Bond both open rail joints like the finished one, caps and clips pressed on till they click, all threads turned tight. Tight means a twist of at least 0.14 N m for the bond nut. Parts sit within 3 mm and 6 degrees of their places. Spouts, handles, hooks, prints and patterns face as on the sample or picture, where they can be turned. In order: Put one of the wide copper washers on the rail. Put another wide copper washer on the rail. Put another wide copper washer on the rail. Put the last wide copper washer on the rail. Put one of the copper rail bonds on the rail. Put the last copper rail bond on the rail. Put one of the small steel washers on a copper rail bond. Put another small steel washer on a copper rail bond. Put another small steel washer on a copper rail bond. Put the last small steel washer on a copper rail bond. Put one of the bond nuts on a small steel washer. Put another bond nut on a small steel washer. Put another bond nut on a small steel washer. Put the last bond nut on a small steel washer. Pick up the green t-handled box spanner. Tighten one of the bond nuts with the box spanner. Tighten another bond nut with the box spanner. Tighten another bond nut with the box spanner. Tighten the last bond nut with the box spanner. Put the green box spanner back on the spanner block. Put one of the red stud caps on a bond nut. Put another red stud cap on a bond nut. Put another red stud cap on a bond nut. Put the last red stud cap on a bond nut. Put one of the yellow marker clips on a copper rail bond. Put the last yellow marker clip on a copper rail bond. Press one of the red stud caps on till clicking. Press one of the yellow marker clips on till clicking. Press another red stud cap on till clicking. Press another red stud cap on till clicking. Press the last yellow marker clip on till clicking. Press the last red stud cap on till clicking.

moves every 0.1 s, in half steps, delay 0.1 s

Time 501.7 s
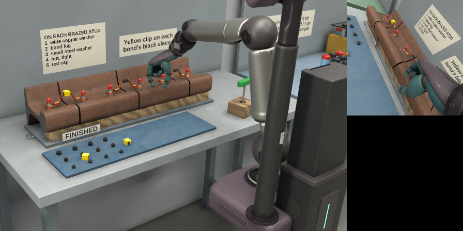C524 R493648643501600500404500529018t515524625i515570625m506543574r490540566l478539559e564577564

R459522401499450502500
R457524401499450502500
R457526401499450502500
R459526401500452500500
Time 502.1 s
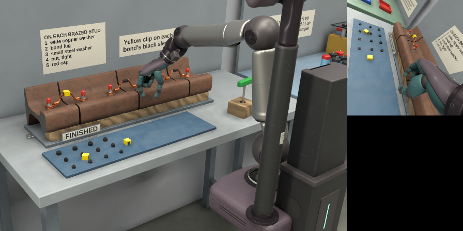C524 R486651627500600500400500501018t515524625i515570625m506543574r490540566l478539559e566577563

R459528403500452500500
R459528403498452499500e476506497
R459532403498452499500e469506498
R460534406498452501500
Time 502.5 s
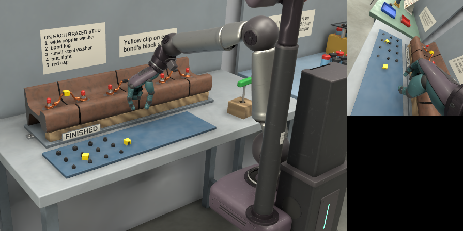C524 R479656611501600500404501473018t515524625i515570625m506543574r490540566l478539559e564577563

R463538411499454502500
R472542430499462502500
R482542453500474500500
R492530477500486500500
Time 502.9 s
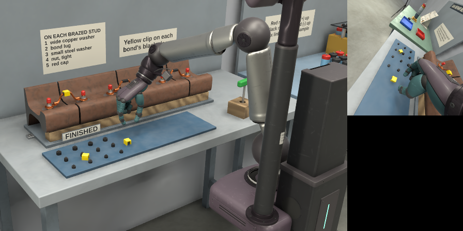C524 R472663596500600500414500448018t515524625i515570625m506543574r490540566l478539559e558578563

hold
hold
hold
R504498499
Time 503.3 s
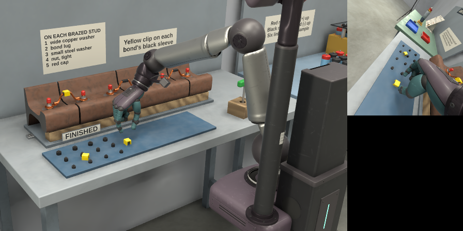C524 R470667593501600500418500443018t515524625i515570625m506543574r490540566l478539559e556579564

hold
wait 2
R502516501
R503532503
R503548503499502502500
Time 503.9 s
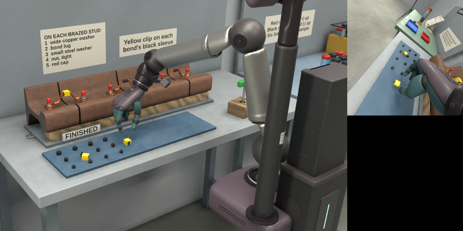C524 R471667593500600500418500443018t515524625i515570625m506543574r490540566l478539559e556579564

R504550501
R504546501
R504536499
R502520501
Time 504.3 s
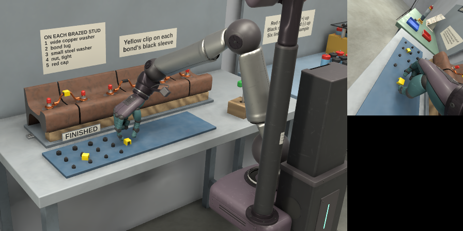C524 R471675593500600500417500444018t515524625i515570625m506543574r490540566l478539559e553580566

hold
hold
hold
Rt500506500i500495500
hold
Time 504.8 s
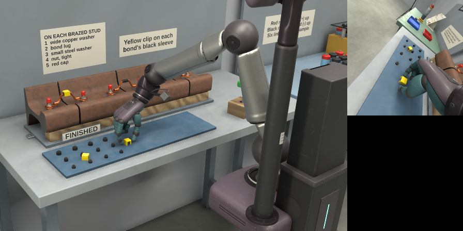C524 R471678593500600500417500444018t515524625i515570625m506543574r490540566l478539559e552581566

Rt500506500i500495500
Rt500505500i500495500
Rt500505500i500495500
Rt500505500i500494500
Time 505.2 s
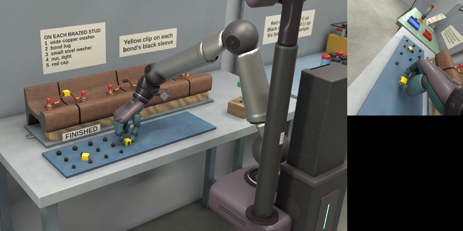C524 R471678593500600500417500444008t515531625i515564626m506543574r490540566l478539559e552581566

Rt500502499i500497499
Rt500506498i501494498m500500498r500500498l501500499
Rt501508497i502493497m500500497r500500497l501500497
Rt501509498i501492498m500500497
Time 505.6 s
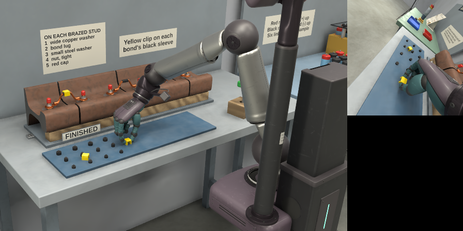C524 R471678593500600500417500444005t515532625i515562625m506543573r490540565l479539559e552581566

Rm500500497r500500497l500500497
Rm500500497r500500497
Rm500500497l500500498
Rm500500497r500500497l501501498
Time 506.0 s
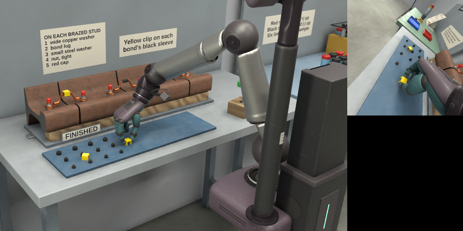C524 R471678593500600500417500444005t515533625i515562626m506544569r490540561l479540555e552581566

hold
R502494499m500500497r500501498l500501498
R502486499
R501472504500506500500
R501454513500518500500m500501499r500501499
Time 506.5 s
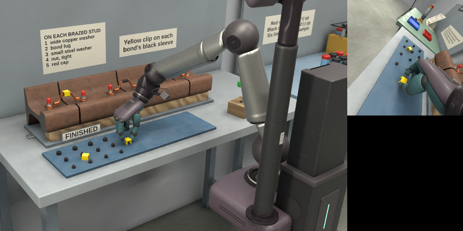C524 R471677593500600500417500444005t515533625i515562626m507544566r490541559l478541553e552581566

R499442527500532500500
R499434541500540500500
R497436555500544500500
R494440565500546500500
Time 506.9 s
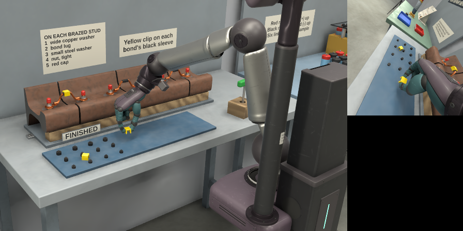C524 R470668598500600500409500459005t515533625i515562626m507545565r490541558l478541552e557579564

R493444569500548500500
R493446571500548500500
R494448573500548500500e496502491
R494452575502546501500
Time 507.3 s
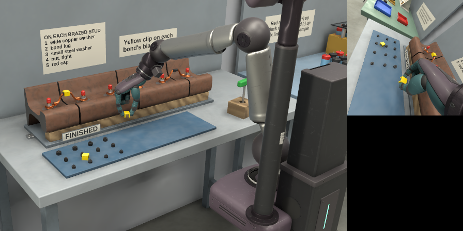C524 R469659609500600499401500485005t515533625i515562626m507545565r490541558l478541552e559578563

R493456577502546501500
R493456577502546501500
R494458579500546500500
R494460579500546500500
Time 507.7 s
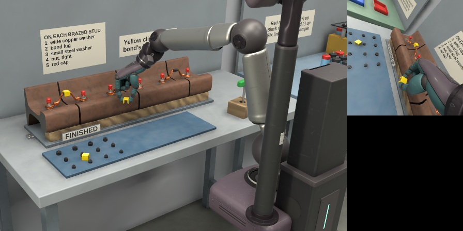C524 R467651622500600500401500512005t515533625i515562626m507545565r490541558l478541552e557579562

R494462579500548500500
R492464579502548501500
R492466581502548501500
R493466583502546501500
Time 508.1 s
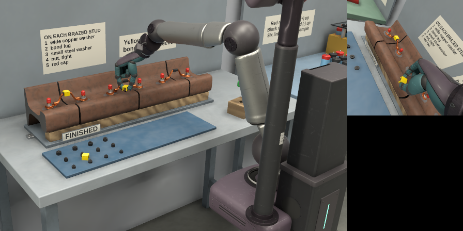C524 R466645636500600500408500539005t515533625i515562626m507545565r490541558l478541552e552581563

R493470585500546500500
R493472585500546500500e438530514
R493480585502546501500e433536517
R491488583502546501500
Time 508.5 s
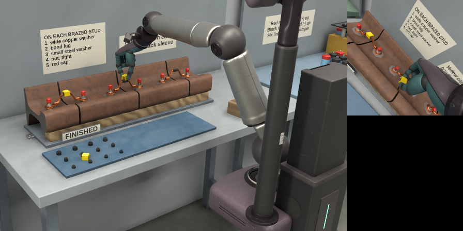C524 R464640650500600499422501562005t515533625i515562626m507545565r490541558l478541552e543585566

R493504571502540501500
R497520549500530500500
R501526527500520500500
R503518511
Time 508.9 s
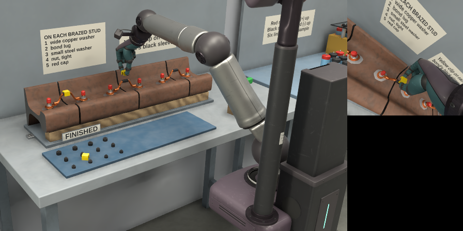C524 R462642661500600499437501577005t515533625i515562626m507545565r490541558l478541552e533591569

hold
hold
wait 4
R503506497
R504514495501498502500
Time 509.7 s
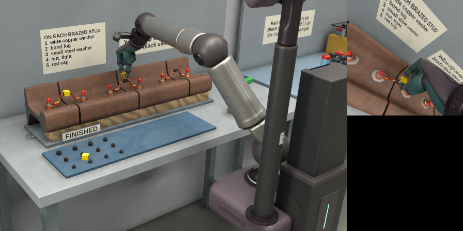C524 R463643662500600500439500579005t515533625i515562626m507545565r490541558l478541552e532592569

R504522495
R503522497
R502520499
R502518501
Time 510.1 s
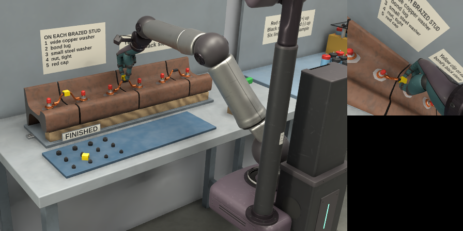C524 R463646661499600500439499579005t515533625i515562626m507545565r490541558l478541552e532591568

hold
hold
hold
hold
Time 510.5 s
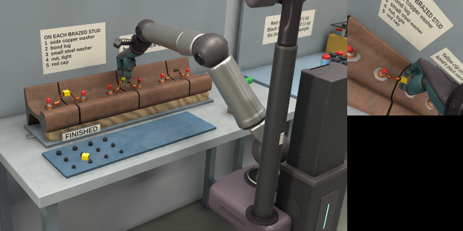C524 R463649661499600500438499579005t515533625i515561626m507545565r490541558l478541552e532591568

Rt500504499i500496499
Rt499500500i500499500
Rt500498500i500502500
Rt500496500i500504500
Rt501491499i500509499m500500502r500500502l500500502
Rt500493500i499507500l500500503
